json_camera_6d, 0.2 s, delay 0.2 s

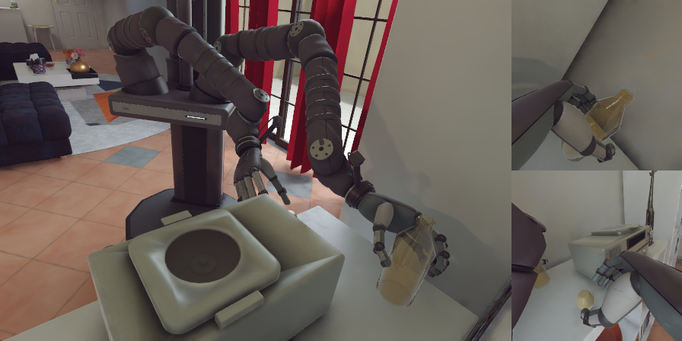R 55 76 662, 56 83 -7, -42 21 -88, 54, tips 15 7 140, 21 76 141, 4 77 140, -12 77 136, -27 80 121. L 263 154 502, -8 71 -70, -100 -10 1, 74, tips 15 1 140, 21 -87 141, 4 -88 141, -12 -89 136, -28 -91 121. Camera 447, 8 -87 -48
{"right": {"position": [0.055, 0.076, 0.662], "rotation": [0.712, -0.523, -0.469, -0.423, 0.214, -0.880], "gripper": 0.054, "thumb": [0.015, 0.007, 0.140], "index": [0.021, 0.076, 0.141], "middle": [0.004, 0.077, 0.140], "ring": [-0.012, 0.077, 0.136], "little": [-0.027, 0.080, 0.121]}, "left": {"position": [0.263, 0.154, 0.502], "rotation": [0.061, -0.694, -0.718, -0.995, -0.096, 0.009], "gripper": 0.074, "thumb": [0.015, 0.001, 0.140], "index": [0.021, -0.087, 0.141], "middle": [0.004, -0.088, 0.141], "ring": [-0.012, -0.089, 0.136], "little": [-0.028, -0.091, 0.121]}}

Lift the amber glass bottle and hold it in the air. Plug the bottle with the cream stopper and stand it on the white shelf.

{"right": {"position": [0.068, 0.096, 0.660], "rotation": [0.711, -0.524, -0.470, -0.424, 0.213, -0.880], "gripper": 0.054, "thumb": [0.015, 0.008, 0.140], "index": [0.021, 0.077, 0.141], "middle": [0.004, 0.077, 0.141], "ring": [-0.012, 0.075, 0.136], "little": [-0.027, 0.077, 0.121]}, "left": {"position": [0.261, 0.182, 0.475], "rotation": [0.061, -0.693, -0.718, -0.996, -0.094, 0.007], "gripper": 0.062, "thumb": [0.015, -0.004, 0.140], "index": [0.021, -0.079, 0.141], "middle": [0.004, -0.080, 0.141], "ring": [-0.012, -0.080, 0.136], "little": [-0.028, -0.083, 0.121]}}
